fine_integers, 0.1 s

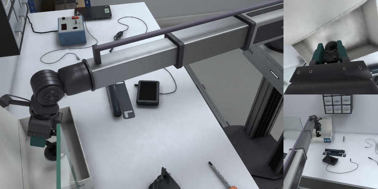R 934 194 132, 33 -5 -94, -16 -99 0, 35. Camera 767 732 709, -17 -73 -66, -97 23 0
93421,19401,13222,30593,-2453,5298,3546

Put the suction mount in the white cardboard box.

93425,19390,10398,30606,-2455,5235,48
